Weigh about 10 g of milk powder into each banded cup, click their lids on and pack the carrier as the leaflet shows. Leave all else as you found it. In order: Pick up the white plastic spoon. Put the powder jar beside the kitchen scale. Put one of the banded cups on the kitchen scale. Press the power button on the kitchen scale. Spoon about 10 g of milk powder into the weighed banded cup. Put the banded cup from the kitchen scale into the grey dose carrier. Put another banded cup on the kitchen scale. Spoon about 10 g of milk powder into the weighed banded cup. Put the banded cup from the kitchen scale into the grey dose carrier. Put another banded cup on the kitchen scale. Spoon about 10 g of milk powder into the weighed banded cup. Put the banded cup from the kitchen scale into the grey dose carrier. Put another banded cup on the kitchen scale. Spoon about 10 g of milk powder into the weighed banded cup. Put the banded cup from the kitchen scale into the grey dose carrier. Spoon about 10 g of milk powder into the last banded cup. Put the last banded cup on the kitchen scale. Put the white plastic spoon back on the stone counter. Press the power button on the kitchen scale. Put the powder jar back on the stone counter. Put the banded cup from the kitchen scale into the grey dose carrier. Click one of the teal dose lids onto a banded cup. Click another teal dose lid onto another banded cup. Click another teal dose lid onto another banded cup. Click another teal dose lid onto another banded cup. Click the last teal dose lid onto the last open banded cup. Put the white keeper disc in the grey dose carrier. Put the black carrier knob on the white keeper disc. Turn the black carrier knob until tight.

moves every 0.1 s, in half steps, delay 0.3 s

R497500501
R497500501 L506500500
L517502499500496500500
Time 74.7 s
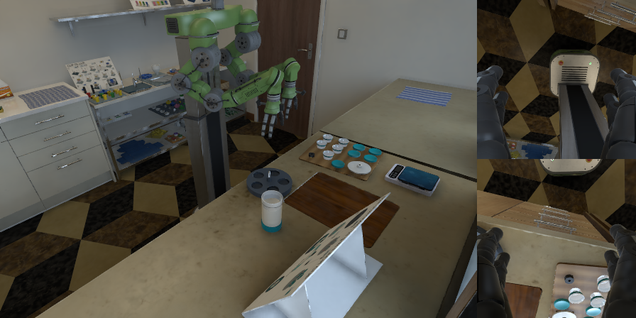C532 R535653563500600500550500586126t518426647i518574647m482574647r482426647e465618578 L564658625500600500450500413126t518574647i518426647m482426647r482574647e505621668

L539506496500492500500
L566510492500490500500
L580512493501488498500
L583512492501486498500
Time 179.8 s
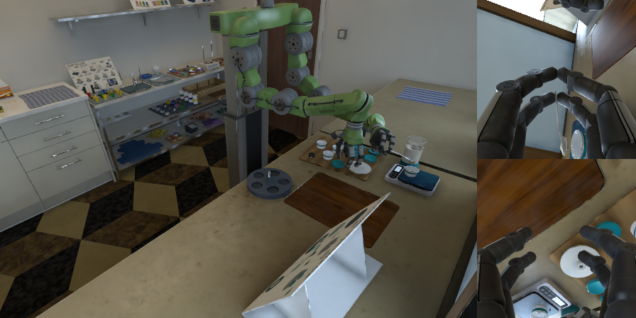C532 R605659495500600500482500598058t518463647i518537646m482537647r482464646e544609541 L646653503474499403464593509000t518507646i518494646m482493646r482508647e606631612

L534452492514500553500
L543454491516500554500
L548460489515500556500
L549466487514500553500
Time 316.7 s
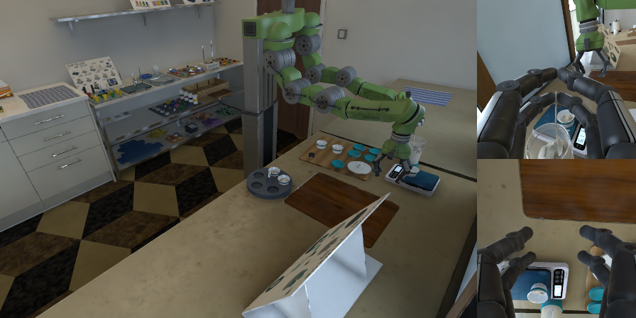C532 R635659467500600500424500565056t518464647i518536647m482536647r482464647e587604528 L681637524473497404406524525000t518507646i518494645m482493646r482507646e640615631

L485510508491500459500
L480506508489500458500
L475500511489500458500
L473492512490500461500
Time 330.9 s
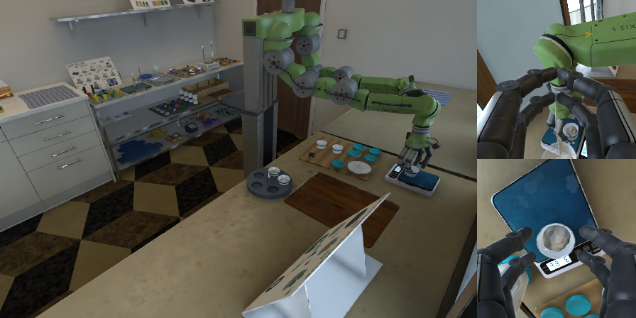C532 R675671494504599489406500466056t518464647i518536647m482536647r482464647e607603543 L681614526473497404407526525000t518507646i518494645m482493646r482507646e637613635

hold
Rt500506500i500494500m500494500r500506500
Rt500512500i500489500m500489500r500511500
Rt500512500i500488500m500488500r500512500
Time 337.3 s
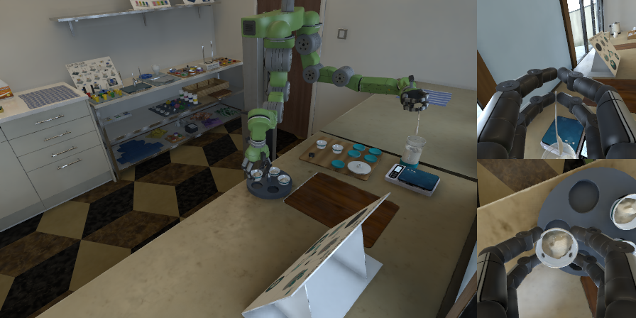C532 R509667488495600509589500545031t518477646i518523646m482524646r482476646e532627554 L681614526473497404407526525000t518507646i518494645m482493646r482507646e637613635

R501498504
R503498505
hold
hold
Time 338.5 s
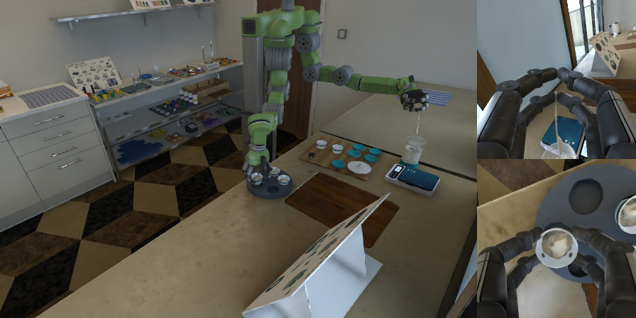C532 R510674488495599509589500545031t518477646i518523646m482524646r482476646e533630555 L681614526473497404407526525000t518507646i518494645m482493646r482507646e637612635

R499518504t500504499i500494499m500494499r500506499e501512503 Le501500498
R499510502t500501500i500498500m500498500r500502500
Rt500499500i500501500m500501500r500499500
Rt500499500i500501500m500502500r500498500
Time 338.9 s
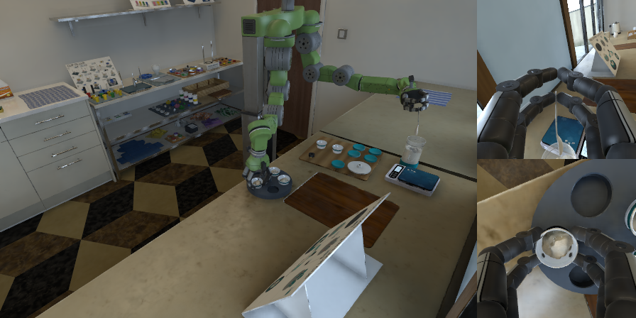C532 R510678488495600508589501545031t519477646i518524646m482524645r482476646e533631555 L681614526473497404407526525000t518507646i518494645m482493646r482507646e637612635

Rt500498500i500502500m500503501r500497501
Rt500498500i500502500m500503501r500497501
Rt500493500i500506500m500507501r500492501
Rt500491500i500510500m500512502r500487502
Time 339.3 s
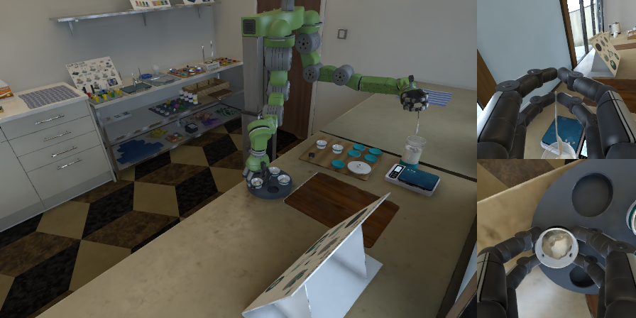C532 R510678488495600508589501545034t519475646i518525646m482525645r482475645e533632555 L681614526473497404407526525000t518507646i518494645m482493646r482507646e637612635

Ri500508500m500515502r500485502
Ri500504500m500515502r500485502
Rm500514502r500487501
Rm500512502r500489501
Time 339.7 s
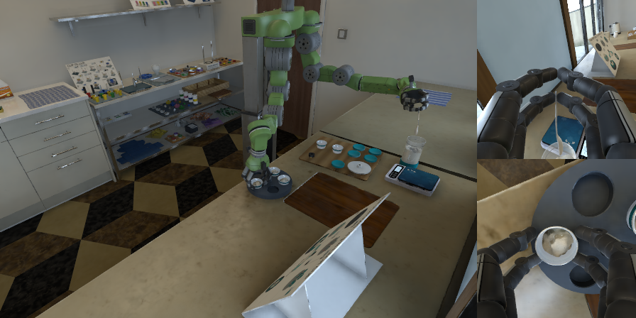C532 R510678488495600508589501545051t519467646i518534646m482529645r482470645e533632555 L681614526473497404407526525000t518507646i518494645m482493646r482507646e637612635

Rm500512502r500502500
Rm500512502r500506500
R502508507m500512503r500507500
Rm500513503
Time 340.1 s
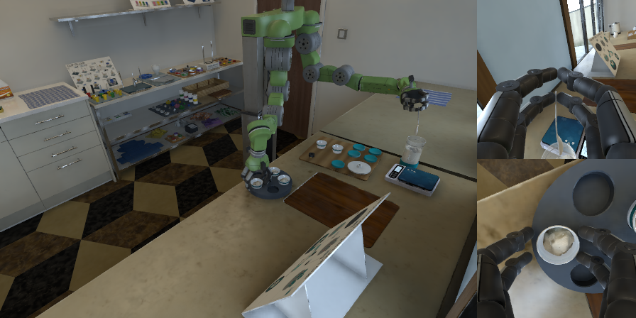C532 R509678488496600508589500545053t519466646i518534646m482534645r482458647e533632555 L681614526473497404407526525000t518507646i518494645m482493646r482507646e637612635

hold
R502506507
R502494507m500514502
R503474503502498501500
R509444486500494500500m500506500e501454484 Le500502500
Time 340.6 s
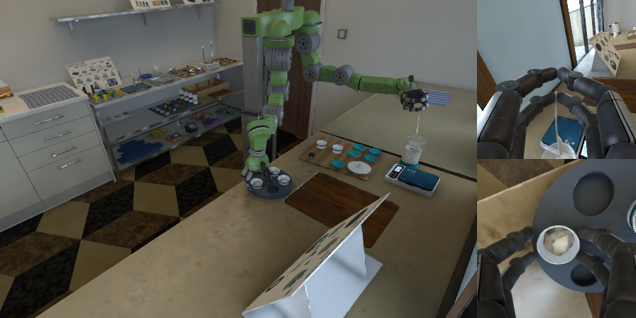C532 R509678488496600508589500545053t519466646i518534646m482534646r482465647e533632555 L681614526473497404407526525000t518507646i518494645m482493646r482507646e637612635

R516426470500490500500t500498500i500502500m500494499r500499500
R537440458501482498500m500491499
R561466457499476497500m500491499
R582482487499474497500r500499500
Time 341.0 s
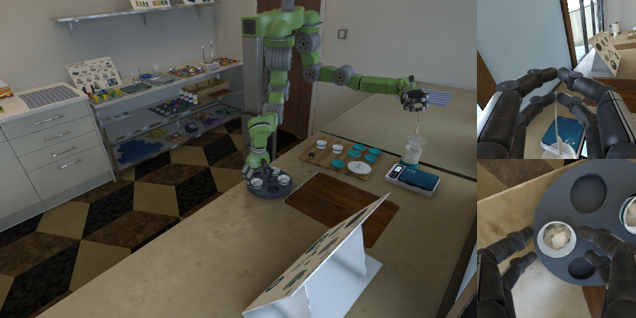C532 R511669486496600508588500548053t519465646i518534646m482547648r482465647e533623552 L681614526473497404407526525000t518507646i518494645m482493646r482507646e637612635

R594494527499474497500
R597496549499474497500
R597496556499474497500
R597498556499474496500
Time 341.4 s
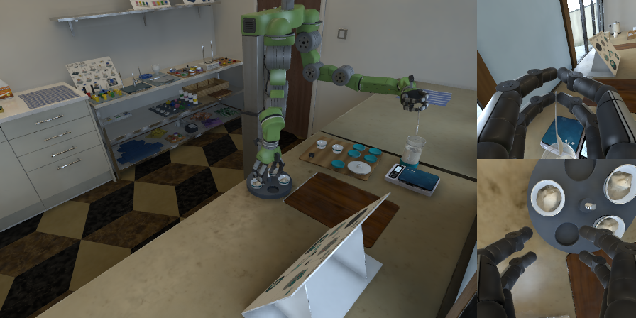C532 R526663480496600508578498562057t519464646i518536646m482537647r482464647e538620551 L681614525473497404407526525000t518507646i518494645m482493646r482507646e637612635

R598502554499474496500
R597502549501476496500
R597502549501476496500
R599500552501474496500
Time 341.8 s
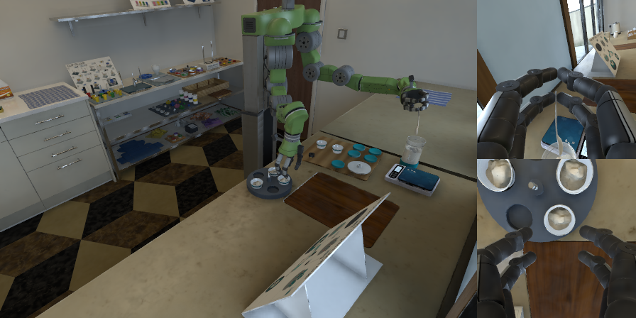C532 R547663491496600505564499577057t519464646i518536646m482537647r482464647e544622563 L681614526473497404407526525000t518507646i518494645m482493646r482507646e637612635

R598500554499474496500
R598498554499476496500
R598500554501476496500
R597500551501474496500
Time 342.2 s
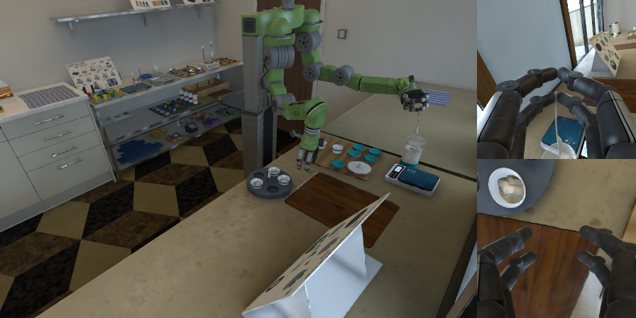C532 R569663501496600505548498587057t519464646i518536646m482537647r482464647e548623569 L681614526473497404407526525000t518507646i518494645m482493646r482507646e637612635

R597500551499474496500
R596500553499476496500
R595500557499474496500
R585502568499472496500
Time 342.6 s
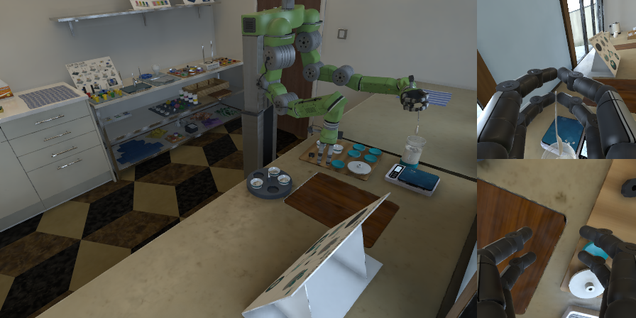C532 R590663512497600503531498595057t519464646i518536646m482537647r482464647e552624571 L681614526473497404407526525000t518507646i518494645m482493646r482507646e637612635

R572502581499472496500
R551504595499472496500 L497498503
R530508605499472496500
R513508608501472498500
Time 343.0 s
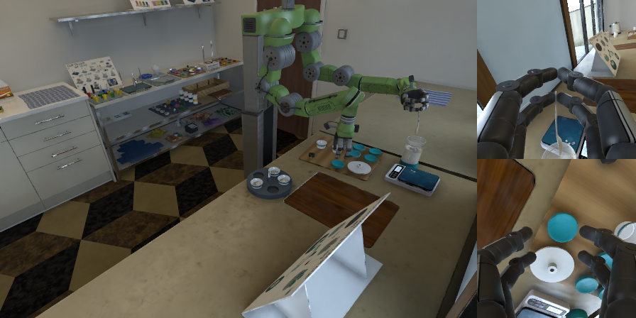C532 R610664525498600502511498599057t519464646i518536646m482537647r482464647e557626573 L681614526473497404407526525000t518507646i518494645m482493646r482507646e637612635

R500508601501474498500
R495506578501482498500
R496506551503490499500
R498504525
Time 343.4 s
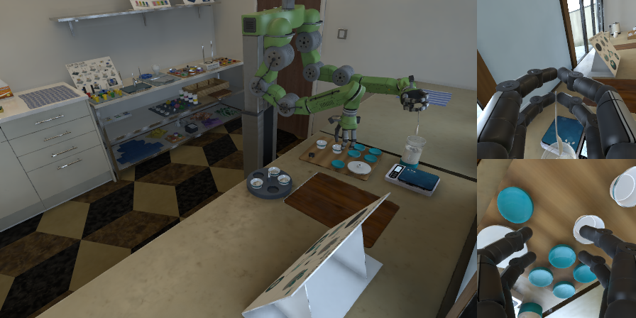C532 R617666547499600500490500599057t519464646i518536646m482537647r482464647e552629581 L681614526473497404407526525000t518507646i518494645m482493646r482507646e637612635

R497502508502498501500
hold
R497498501
R497500501
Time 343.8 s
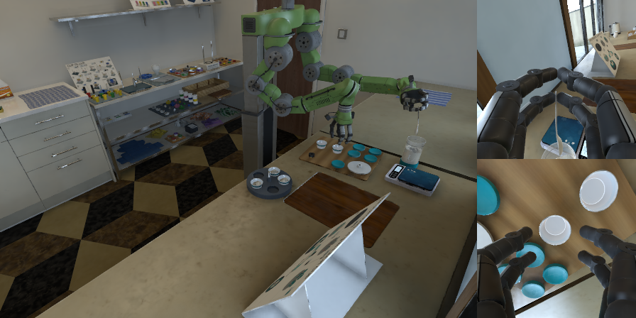C532 R616667556500600501483499599057t519464646i518536646m482537647r482464647e549630583 L681614526473497404407526525000t518507646i518494645m482493646r482507646e637612635

R497512501
R496526499499500497500
R497536497
R496542499
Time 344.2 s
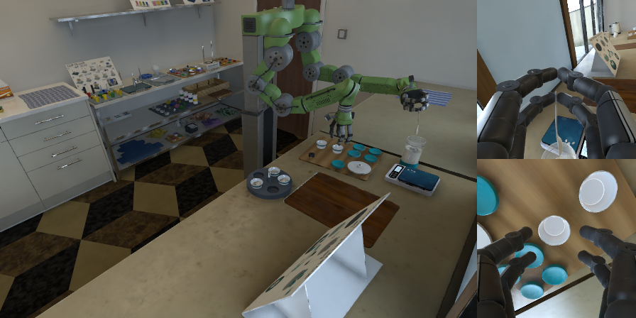C532 R616668556499600501483499598057t519464646i518536646m482537647r482464647e549631583 L681614526473497404407526525000t518507646i518494645m482493646r482507646e637612635

R498538499
R497530501
R499516502
hold
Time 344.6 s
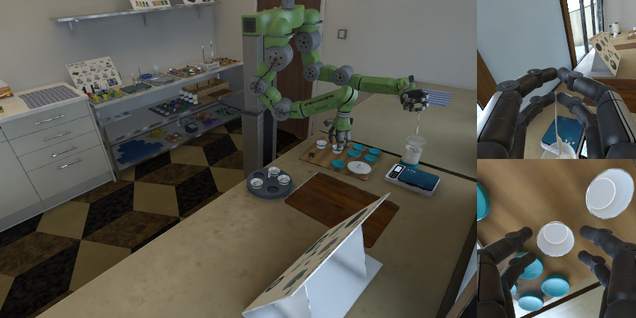C532 R616677555500600501483499598057t519464646i518536646m482537647r482464647e548637583 L681614526473497404407526525000t518507646i518494645m482493646r482507646e637612635

hold
Rt500503500i500497500m500497500r500503500
Rt500508500i500492500m500491500r500508500
Rt500512500i500488500m500488500r500512500
Rt500511500i500488500m500488500r500512500
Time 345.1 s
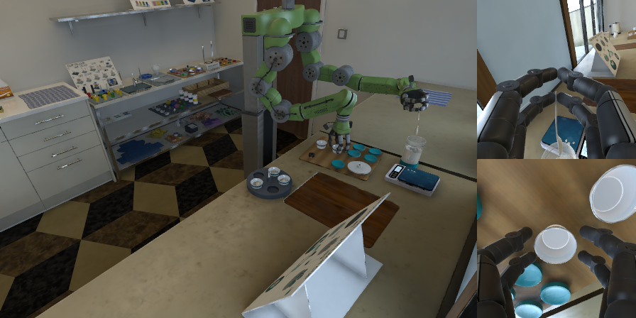C532 R616679555500600501483500598056t519464646i518536646m482536647r482464647e547639583 L681614526473497404407526525000t518507646i518494645m482493646r482507646e637612635

Rt500503500i500495500m500495499r500505499
Rt500505498i500491498m500490497r500510497
R497496501t500506498i500491497m500490497r500510497
R497488501
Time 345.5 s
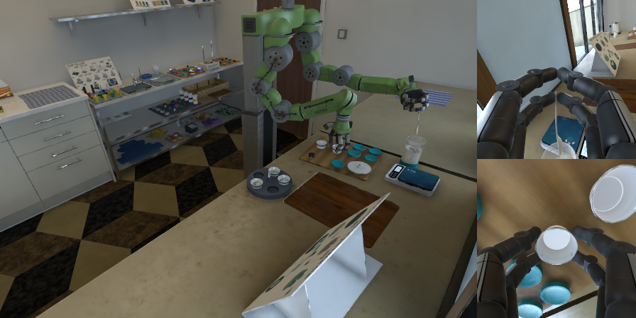C532 R616679555500600500483500598035t519475647i518526647m482526647r482474647e547639583 L681614526473497404407526525000t518507646i518494645m482493646r482507646e637612635

R497480501m500492498
R497466501
R497456501
R499460502r500508498
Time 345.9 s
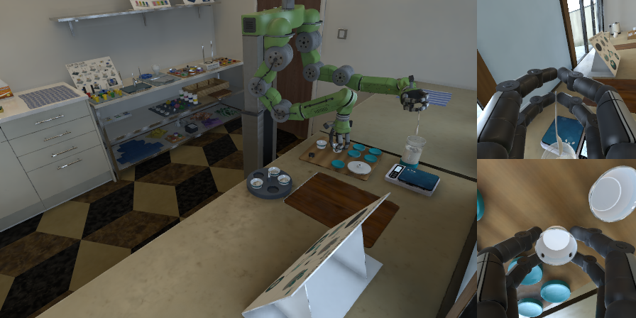C532 R616676555501600500483500598032t519476646i518524646m482524646r482476646e548637583 L681614526473497404407526525000t518507646i518494645m482493646r482507646e637612635

R499472502
R499486502
hold
hold
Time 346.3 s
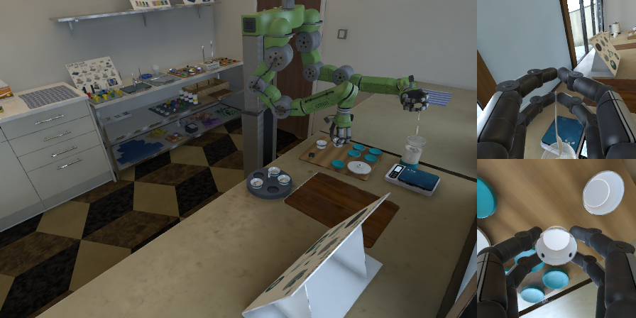C532 R616669555501600500483500598032t519476646i518524646m482524646r482476646e548632583 L681614526473497404407526525000t518507646i518494645m482493646r482507646e637612635

hold
hold
hold
R496500499
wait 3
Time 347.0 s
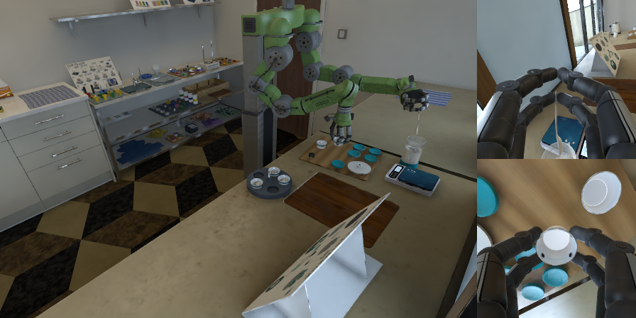C532 R616668555500600501483500598032t519476646i518524646m482524646r482476646e548632583 L681614526473497404407526525000t518507646i518494645m482493646r482507646e637612635

R510498489498502499500
R523496474499504497500e528490486 Le503502499
R544496451499508497500e546480475 Le503504499
R560496434499510496500
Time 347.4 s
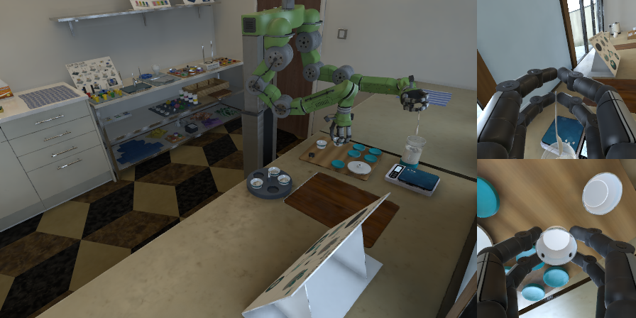C532 R617668554501600500483500599032t519476646i518524646m482524646r482476646e549632582 L681614526473497404407526525000t518507646i518494645m482493646r482507646e637612635

R571494425500510494500
R573494421500510494500
R573492419498512493500
R573492421498510493500
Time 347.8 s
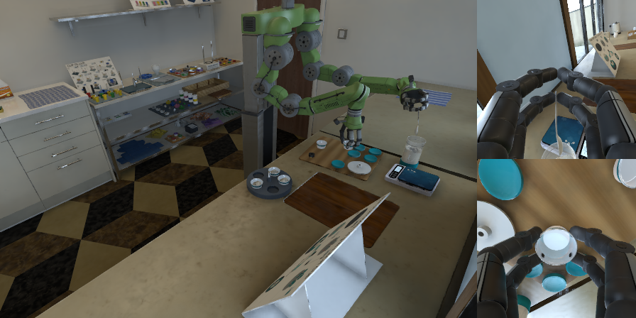C532 R629668541502600500489500599032t519476646i518524646m482524646r482476646e562629575 L681614526473497404407526525000t518507646i518494645m482493646r482507646e637613635

R574492423498510493500
R575494422498512493500
R575496422498512493500
R575496422496510492500
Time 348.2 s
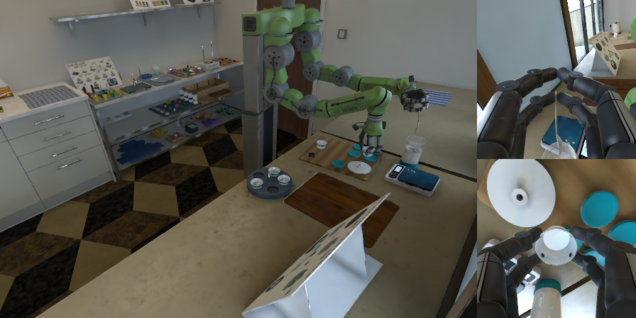C532 R645667523505600500497500600032t519476646i518524646m482524646r482476646e579626562 L681614526473497404407526525000t518507646i518494645m482493646r482507646e637613635

R574496423496510492500
R573498425498512493500 L497498503500500500500
R564502435498510493500
R553506448498508493500
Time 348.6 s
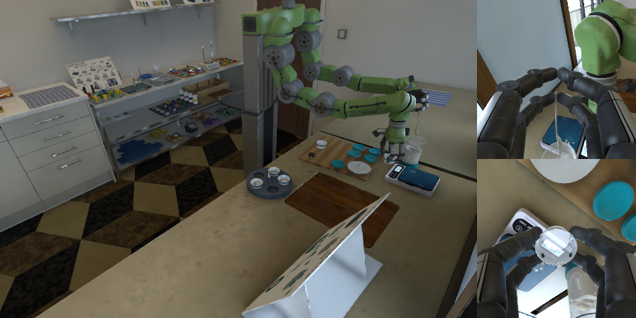C532 R662667506508600499505500600032t519476646i518524646m482524646r482476646e594617550 L681614526473497404407526525000t518507646i518494645m482493646r482507646e637613635

R531514470
R512520489497502495500
R500526500
R497522501t500504499i500495499m500494499r500506499
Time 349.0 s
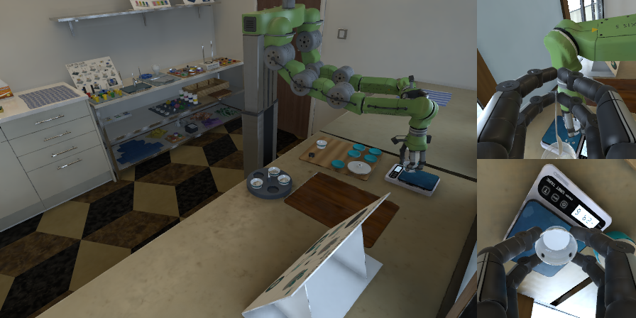C532 R673669494510599499511500599032t519476646i518524646m482524646r482476646e604603540 L681614526473497404407526525000t518507646i518494645m482493646r482507646e637613635

R497512503t500501500i500498500m500498500r500502500
Rt500499500i500501500m500501500r500499500 L499498502
Rt500498500i500502500m500501500r500499500
Rt500497500i500503500m500502500r500498500
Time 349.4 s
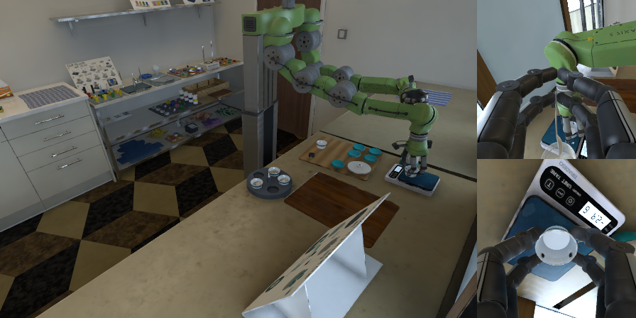C532 R674673493512599498511500599031t519477646i518523646m482525646r482475646e604604540 L681614526473497404407526525000t518507646i518494645m482493646r482507646e637613635

Rt500497500i500503500m500503500r500497500
Rt500494500i500506500m500506500r500494500
Rt500493500i500507500m500508500r500493500
Ri500506500r500494500
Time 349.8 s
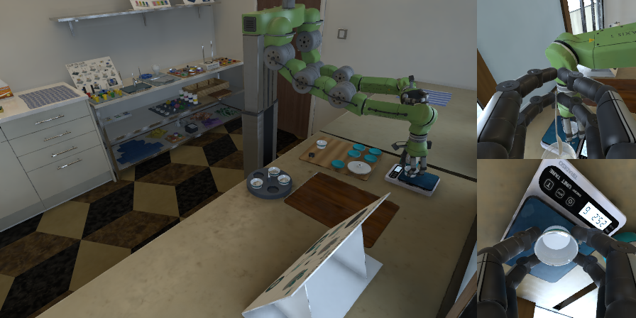C532 R674674493512599498511500599037t519473646i518526646m482526646r482473647e604604540 L681614526473497404407526525000t518507646i518494645m482493646r482507646e637613635

Ri500504501
Rt500498501
hold
hold
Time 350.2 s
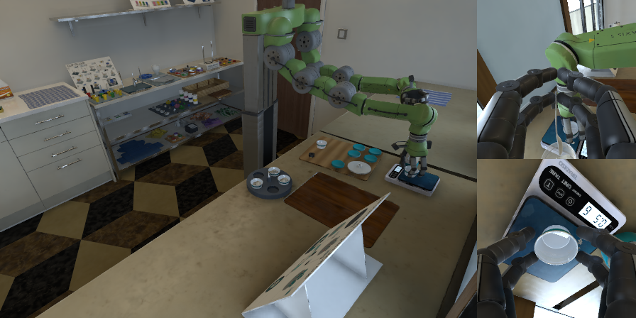C532 R674674493512599498511500599050t519467646i518533646m482534646r482466647e604604540 L681614526473497404407526525000t518507646i518494645m482493646r482507646e637613635

hold
hold
R494496504
hold
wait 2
